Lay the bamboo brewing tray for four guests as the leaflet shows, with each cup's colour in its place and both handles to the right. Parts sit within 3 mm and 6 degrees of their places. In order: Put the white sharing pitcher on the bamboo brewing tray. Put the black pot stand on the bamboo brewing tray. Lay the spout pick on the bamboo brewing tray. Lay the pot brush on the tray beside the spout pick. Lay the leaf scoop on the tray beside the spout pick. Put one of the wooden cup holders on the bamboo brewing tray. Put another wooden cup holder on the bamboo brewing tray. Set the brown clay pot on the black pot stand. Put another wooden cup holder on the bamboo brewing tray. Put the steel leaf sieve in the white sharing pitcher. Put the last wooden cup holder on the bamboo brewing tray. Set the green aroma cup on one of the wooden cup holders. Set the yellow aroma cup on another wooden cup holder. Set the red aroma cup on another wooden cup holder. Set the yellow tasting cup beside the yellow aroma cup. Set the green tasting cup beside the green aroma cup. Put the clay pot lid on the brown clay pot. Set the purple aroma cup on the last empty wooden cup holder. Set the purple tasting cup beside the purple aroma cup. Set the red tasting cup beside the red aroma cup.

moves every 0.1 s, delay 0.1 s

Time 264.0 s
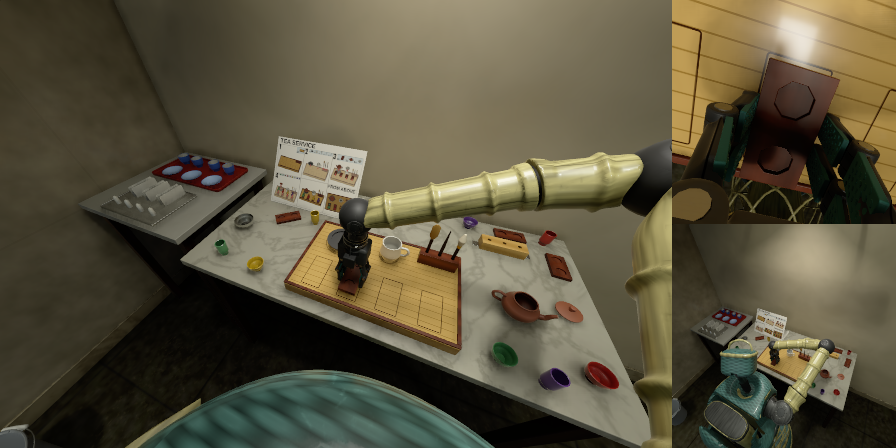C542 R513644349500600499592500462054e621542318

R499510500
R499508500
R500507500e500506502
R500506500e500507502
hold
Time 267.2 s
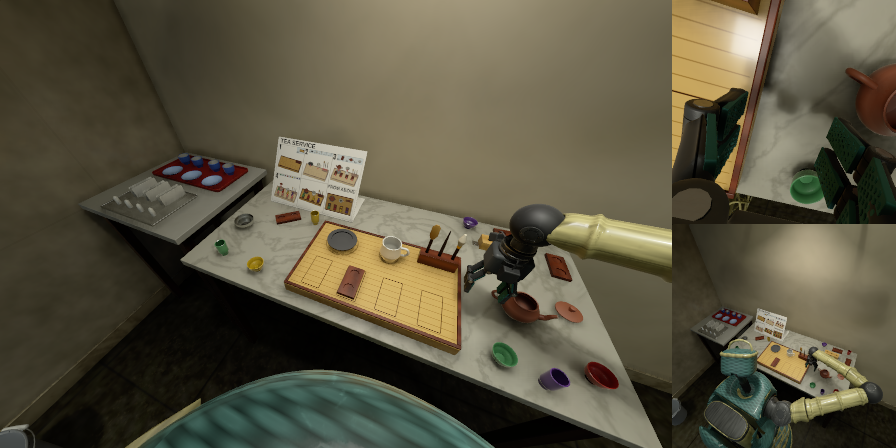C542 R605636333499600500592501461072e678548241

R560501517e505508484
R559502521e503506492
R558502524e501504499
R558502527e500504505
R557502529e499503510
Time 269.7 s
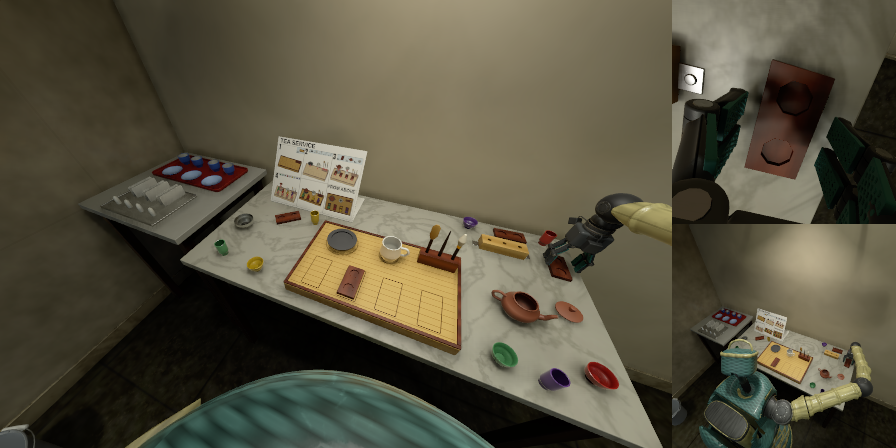C542 R697658372499600499592500460072e675565259

R499504500
R498501501
hold
hold
R500499500500500500473
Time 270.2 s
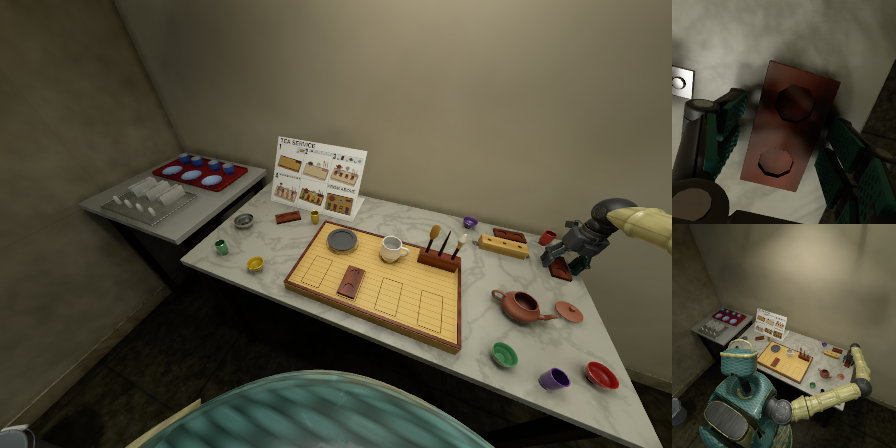C542 R697661372500600499592500460072e675566260

hold
hold
R499499500
hold
hold
hold
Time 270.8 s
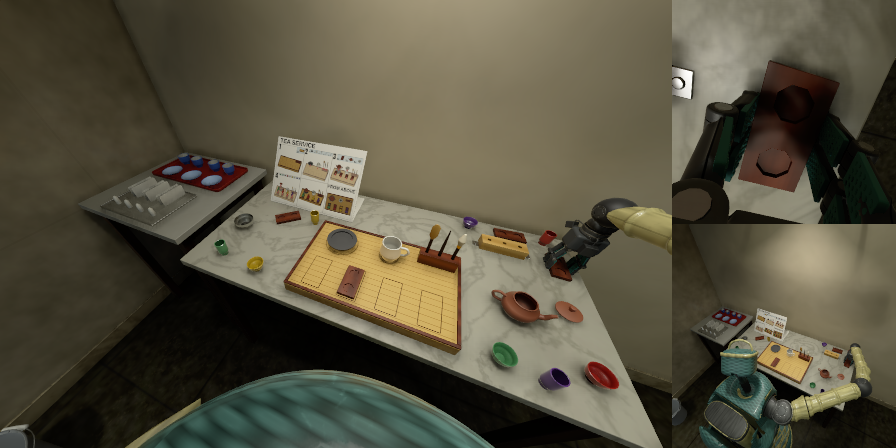C542 R697661372499600499592500460054e675566260

hold
R499498500
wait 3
R499493500
R497485499
R489477496
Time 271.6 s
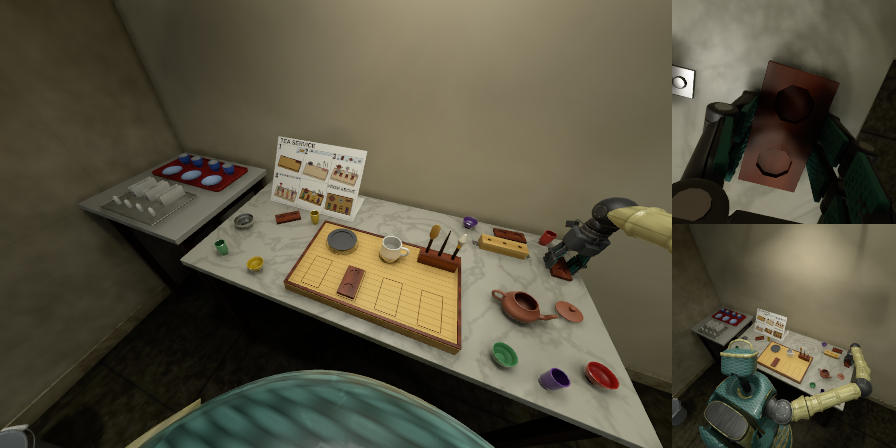C542 R697660372499600499592500460054e675566259

R478473492
R463472487500499500500e505484481
R452475483e506487476
R446477481e505488478
R443479480e503487482
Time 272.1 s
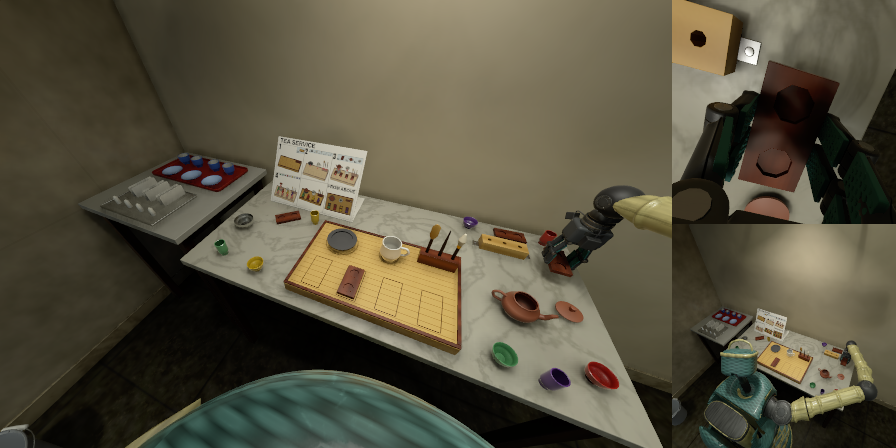C542 R682646367500600500592500461054e677558250

R443480480e502488484
R443481479e501488487
R442483480e500489491
R441486480e500493494
R441489480e499493498
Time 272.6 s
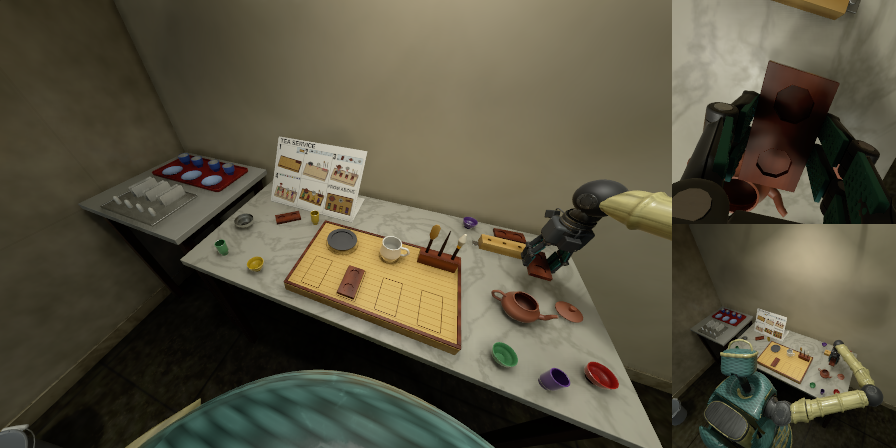C542 R651635356500600500592500461054e678551241

R440493479499499501500e498492501
R439496479e497494506
R439499479e496492509
R440503480e494493515
R439506480e493495520
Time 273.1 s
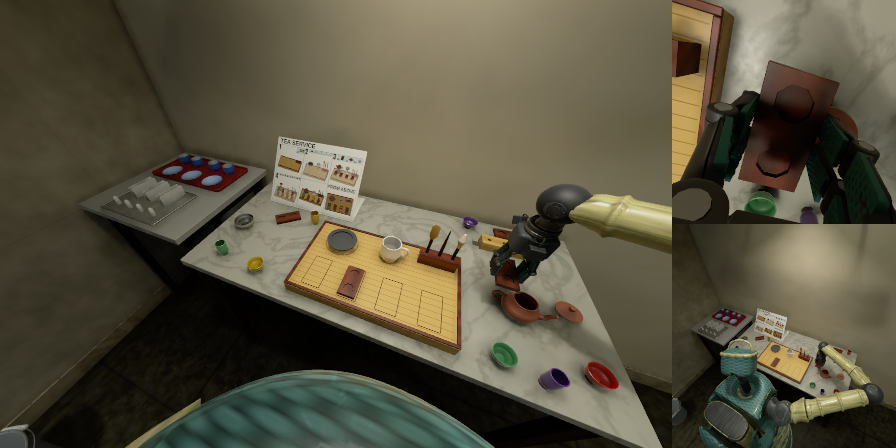C542 R619632344500600500592500461054e677547242

R439509480e491495525
R440511480e489495529
R441512480e488495531
R443512480499499501500e485496535
R452513483e486499533
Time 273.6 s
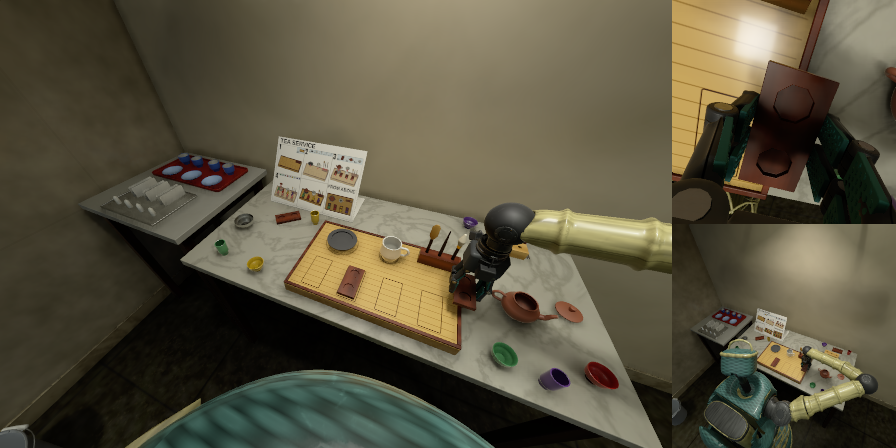C542 R586636333500600500592500461054e672543256

R462514487e488501528
R475514492e491504521
R487512496e495506513
R494507498
hold
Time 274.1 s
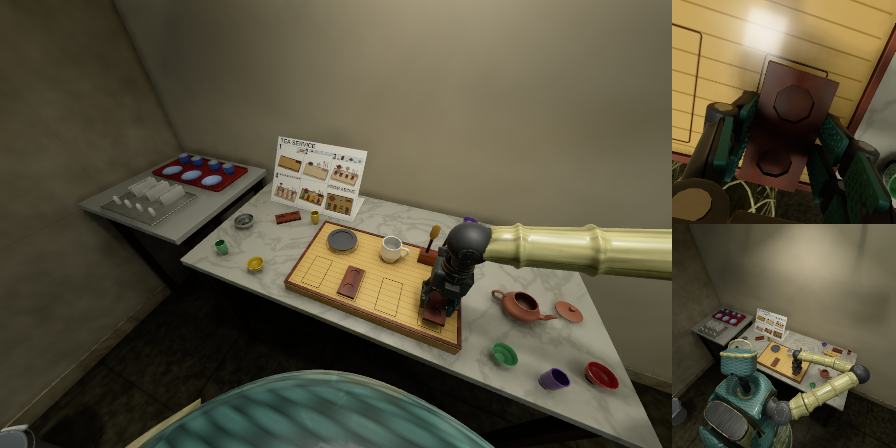C542 R569644326500600499593500462054e666544270

hold
hold
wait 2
R500500501
R501501501
hold
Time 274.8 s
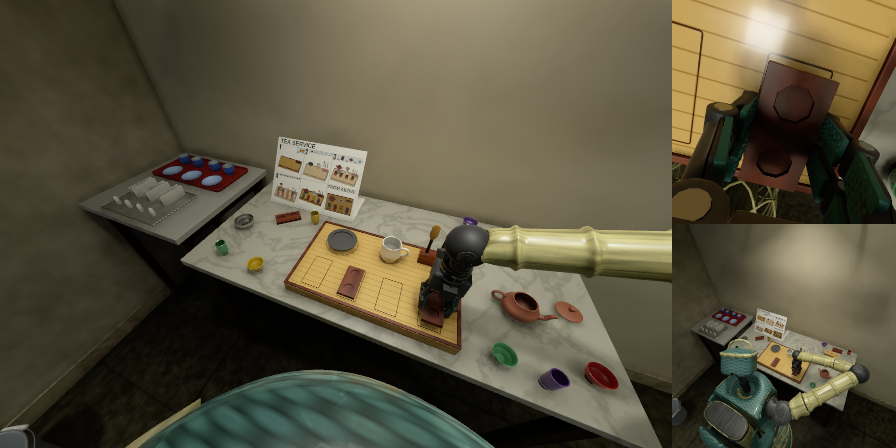C542 R568644326500600499593500462054e666544270

hold
hold
R499504500
R500509500
R500510500501499499500
R500508500
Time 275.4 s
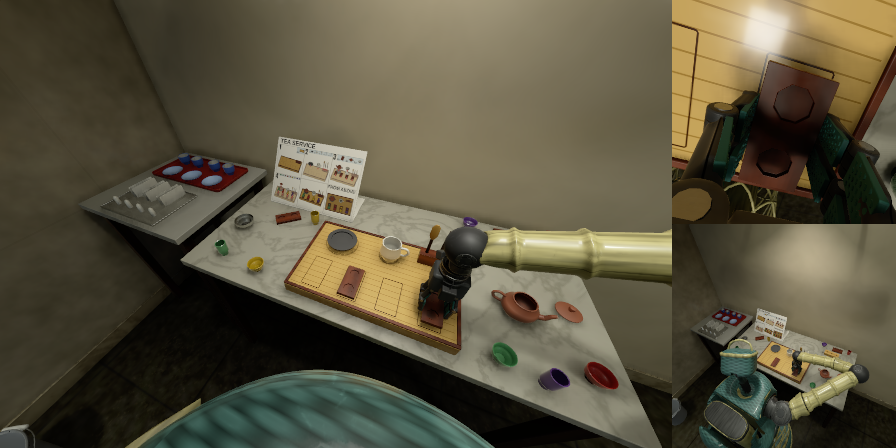C542 R569647326500600499593500462054e666545271

R499506501500500500500
R499505501
R500503500
R500501500
hold
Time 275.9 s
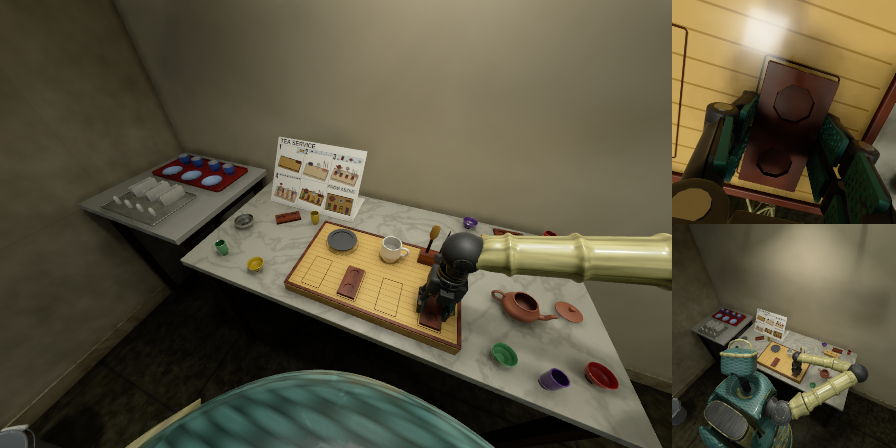C542 R569650327500600499593500463054e666546272

hold
R499500500500500500514
hold
hold
R500500500
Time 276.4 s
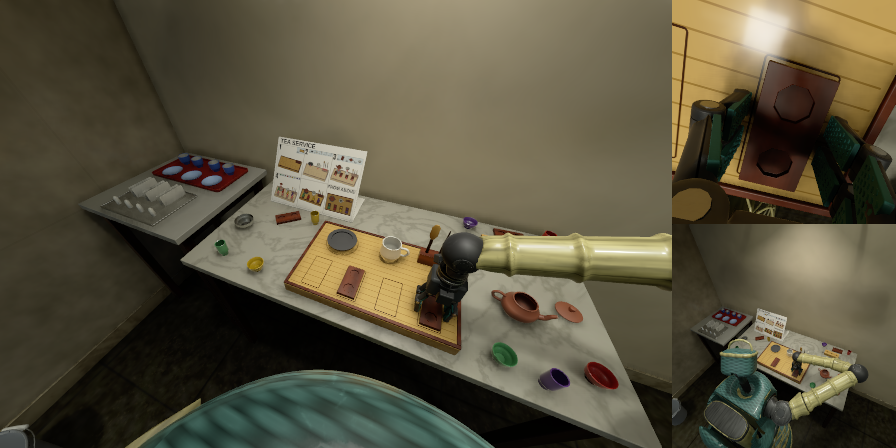C542 R569650327500600499593500463068e666546272

hold
hold
R500493500e501500497
R501486500500499500500e501495494
R507480500500494500500e505492486
R516476500500488500500e509492477
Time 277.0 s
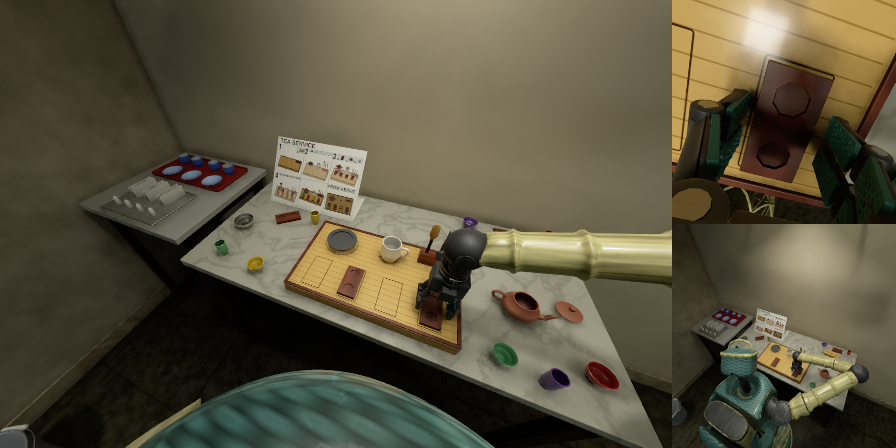C542 R569646327500600499594500465068e666545271

R527478500500482500500e513496469
R535482501500476500540e515500464
R539486502500473500540e514504464
R540489502500472499539e514505464
R540491502500471499500e512508467
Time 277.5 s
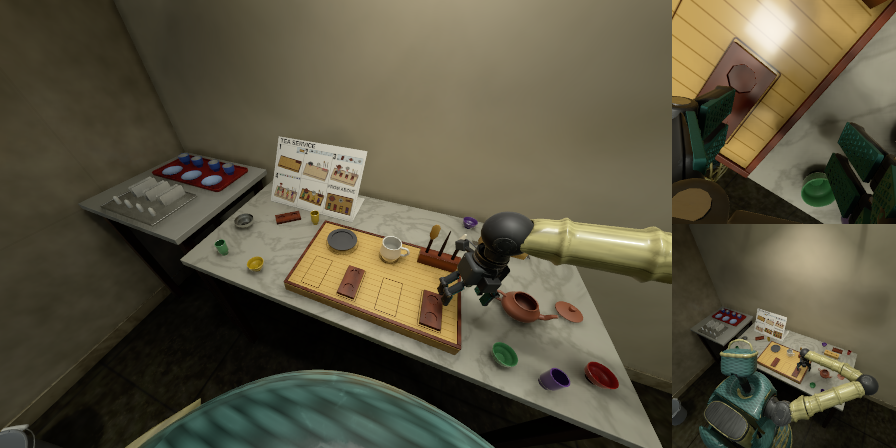C542 R587636327499600500600501506100e673544253

R541493502500471499500
R542496501500472499500
R541498501500472499500
R541500502500471499500e508512473
R541502502500471499500e507513475
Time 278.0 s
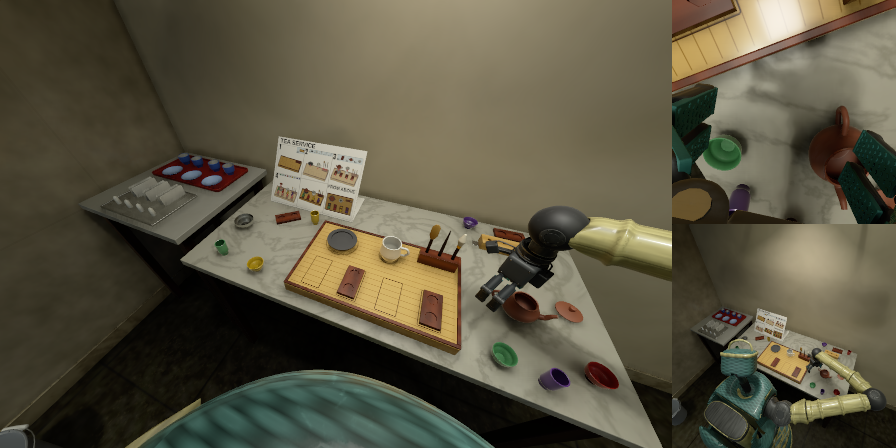C542 R610633328500600500582500557110e679548235

R541505501500472500500e505512478
R538506502500474499500e504510482
R533508501500477499500e503510486
R526510501500482499500
R517510501500488499500
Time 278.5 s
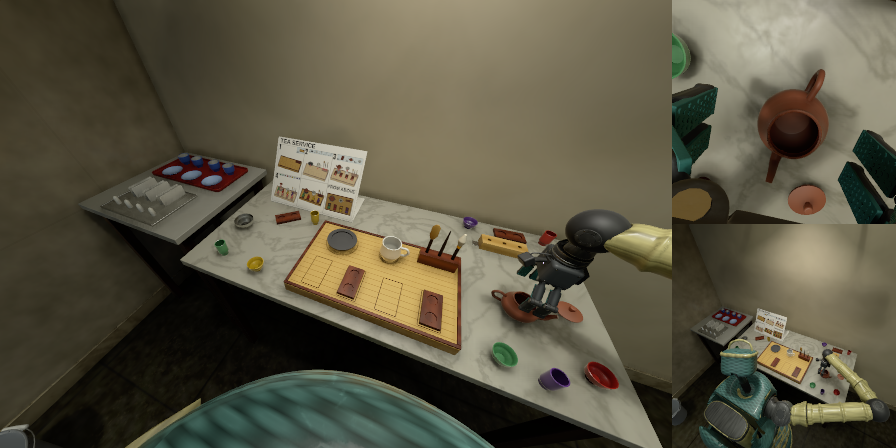C542 R631637329499600500545501589110e682555223

R509509501500493499500
R503506500
hold
R499500500
R499499501
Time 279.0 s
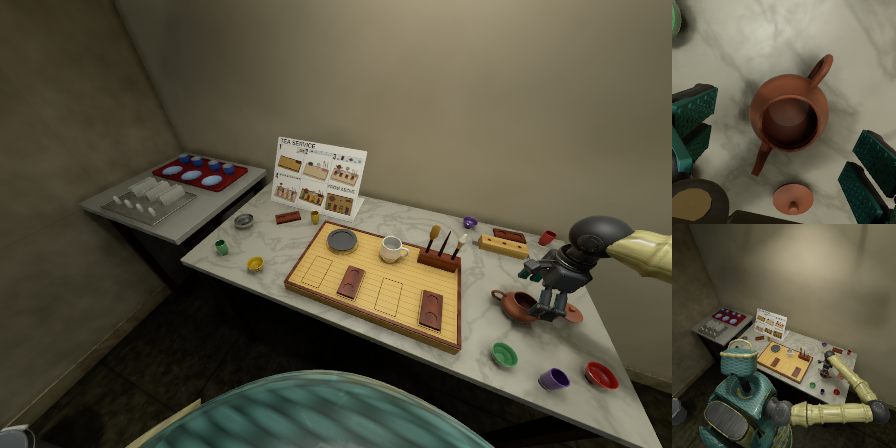C542 R634640329500600500536500593110e683557222

hold
hold
hold
R498499500
hold
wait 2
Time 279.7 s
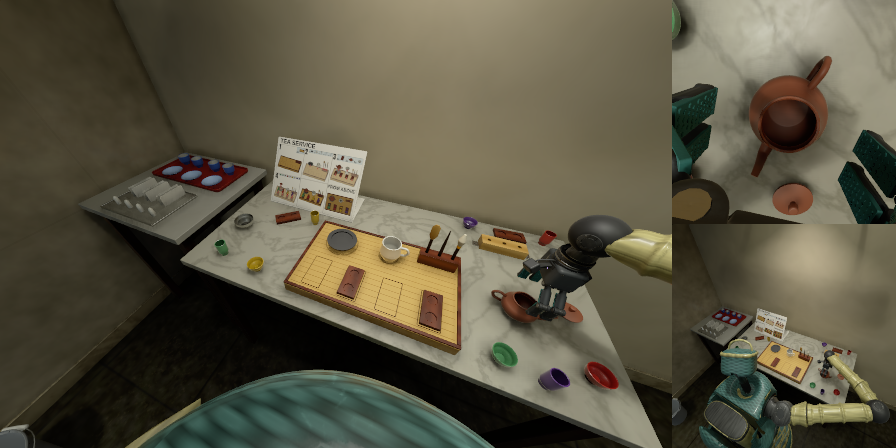C542 R634640329500600500537500593110e682557222

R502505502
R504512504
R503521503
R502526502
R501522501e501510504
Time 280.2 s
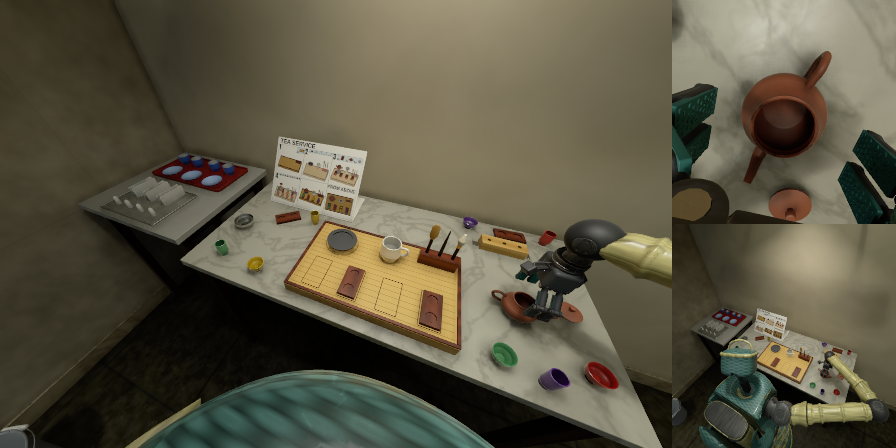C542 R635646330500600499537501593110e683558224

R500517500
R499515500
R499513500
R499512500
R499511500
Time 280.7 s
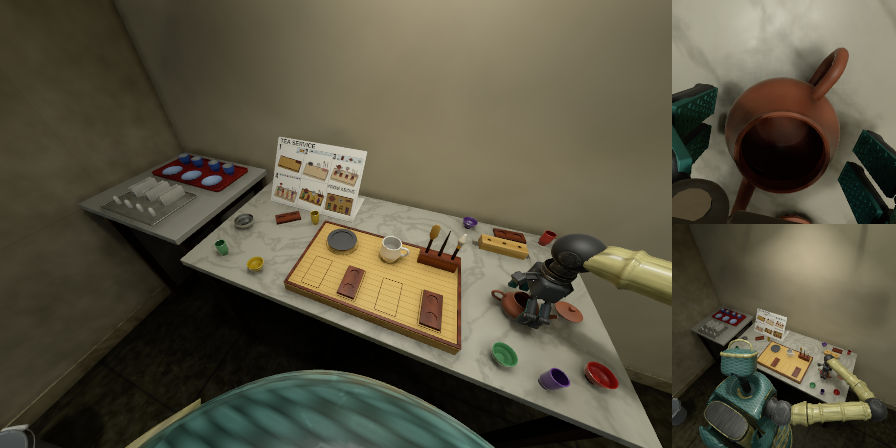C542 R636656331500600499537500593110e683561226

R499506500
hold
hold
R500499500500501500472
R500500500
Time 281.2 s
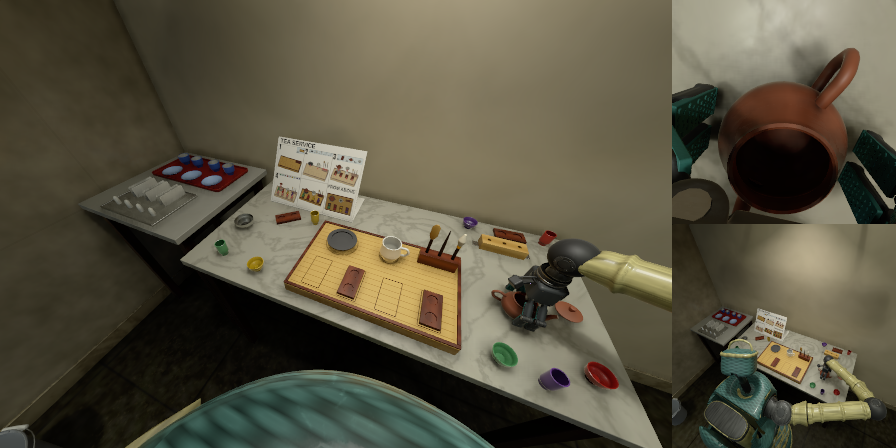C542 R635659331500600500537500593110e683562227

R499500500500500500500
hold
hold
hold
R499493500
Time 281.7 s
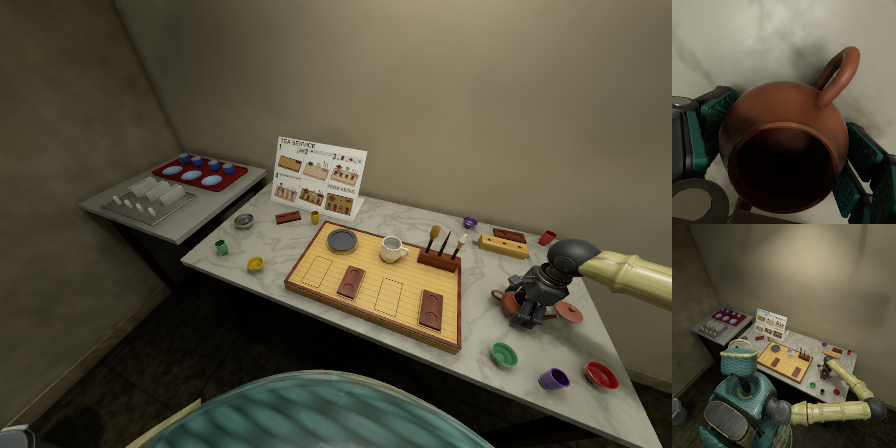C542 R635659331500600499537501593089e683562227

R498485500500501500490
R489478500500506500500
R477475501500511500500e498492506
R465476501500518500500e497490512
R456479501500523500500e496490519
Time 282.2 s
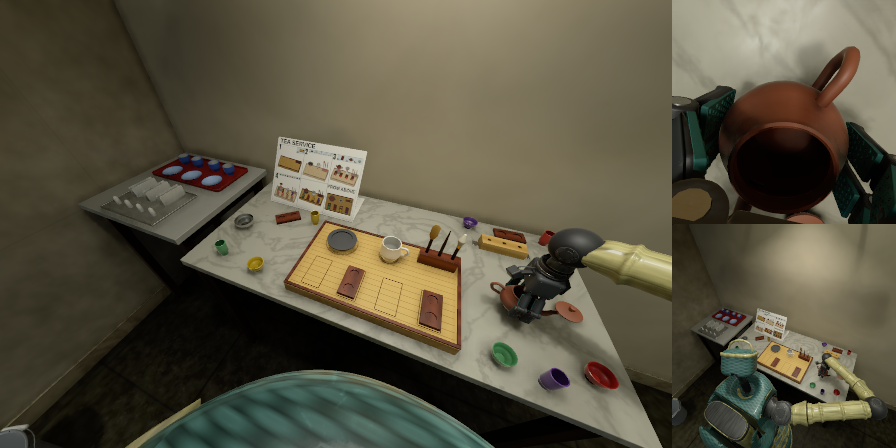C542 R629649331500600500549500587089e682559227

R451482501500525500500
R449485501499526501500
R449485501500527501500
R449485501500527500500e488485534
R448485502500527500500e487485536
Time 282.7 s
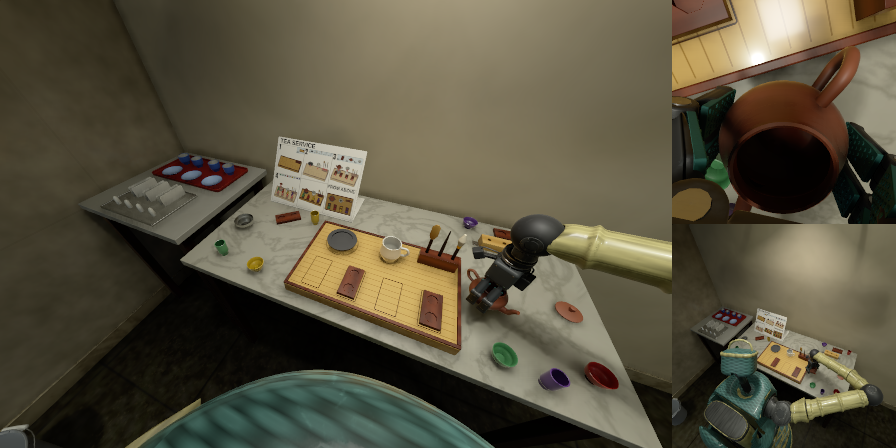C542 R602640331501600500585499553089e678551241

R448486503500527501500e484483538
R449485504500527501500e481481539
R450486506499527501500e478482541
R451486510500527501500e475482542
R452487514500527501500e472482542
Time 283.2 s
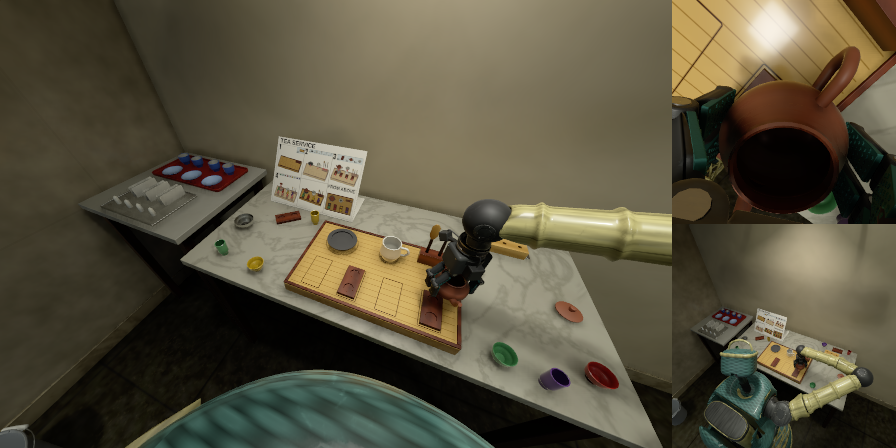C542 R574632333501600499600499503089e668541263

R454487518500528501500e470482541
R456487521500528500500e468483540
R457488525500528500500e466484539
R459490529501528501500e464486537
R461490533501527501500e464487534
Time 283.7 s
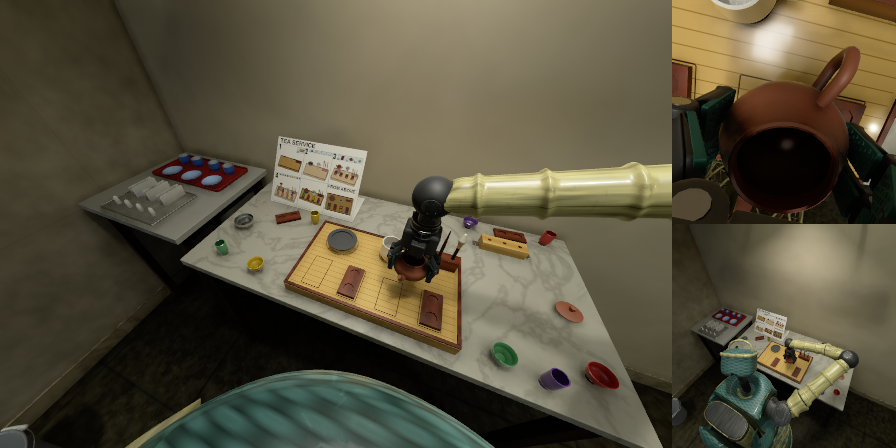C542 R549626345501600499587499451089e651531287

R463490535501527501500e463488532
R465490537501527500500e462490531
R466491539501527500500e462491529
R466492540501527501500e461493527
R467493541501527501500e460494526
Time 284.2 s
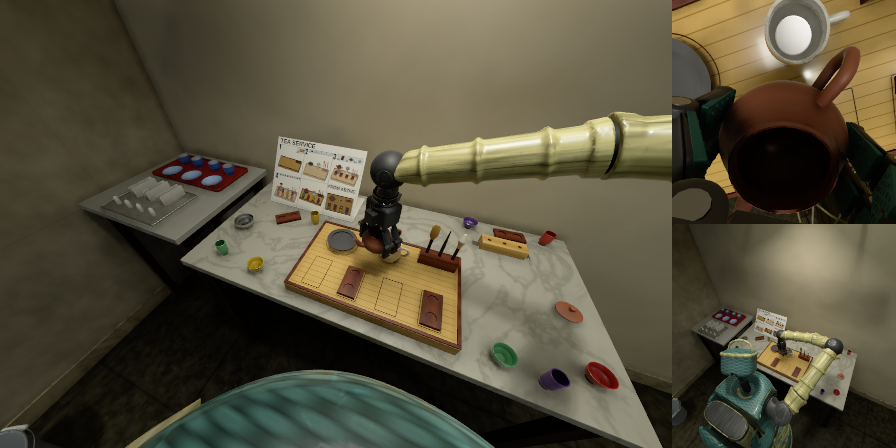C542 R529621365500600499551499414089e629525305

R467497541501527500500e459497525
R467502540501526500500e458500525
R469512538501525500500e459506525
R472522535501523500500e462511524
R480531526501517500500e472517520
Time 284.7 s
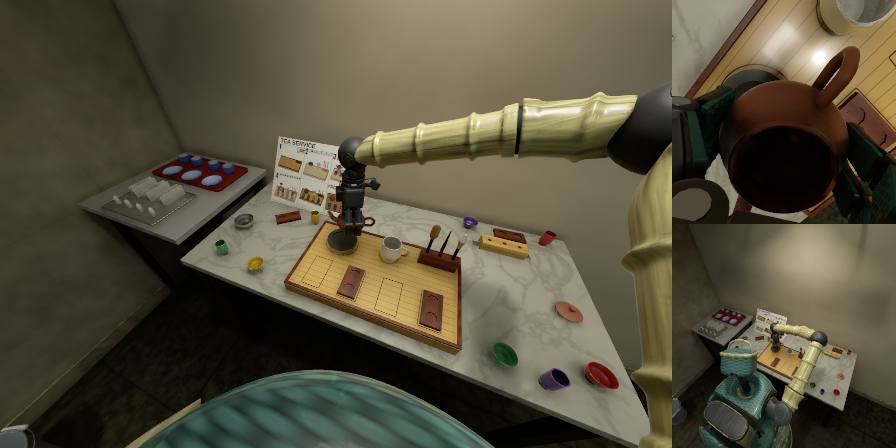C542 R511624386500600498503498400089e606525320

R489533516501510500500e483517514
R496528507501505501500e492514509
R499518502e498509504
R500509501501500500500
hold
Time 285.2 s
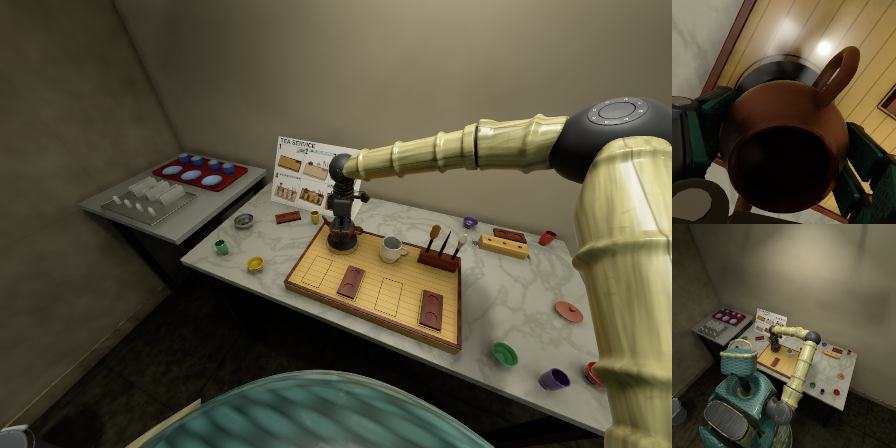C542 R506638392500600498488498401089e596532327

hold
R501499499
R501500499
R501505500
R500510500
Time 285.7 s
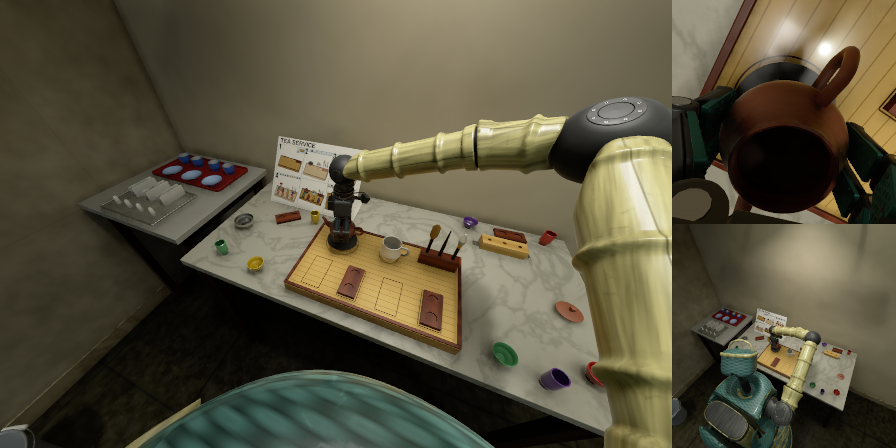C542 R506638392500600499489499401089e596533327

R500511500
R500510500e501508503
R500508500e502506502
R501506500
R500503500
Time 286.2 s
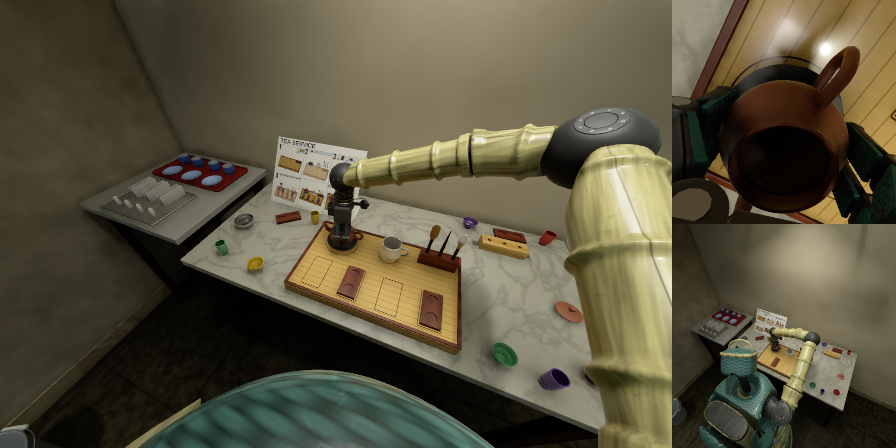C542 R506644392500600499489499401089e596536328

hold
R499499500
hold
R500500500500500500515
hold
hold
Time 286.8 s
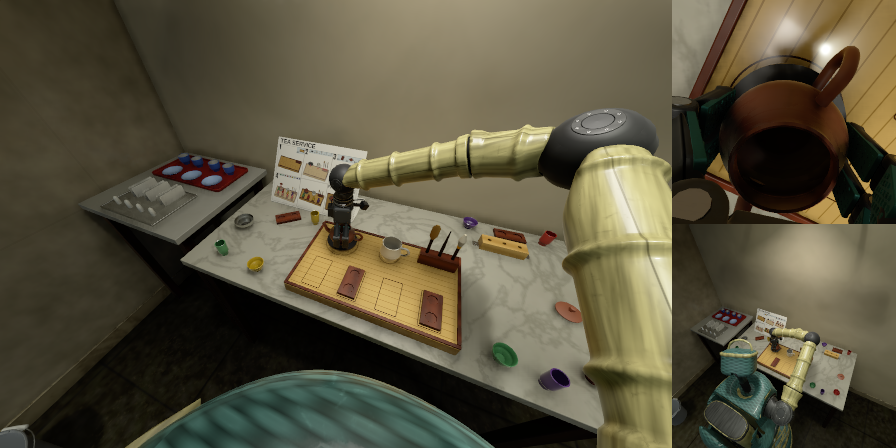C542 R506645392500600499489499401093e595537329

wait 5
R500500499
hold
hold
hold
R500494500
R500486500
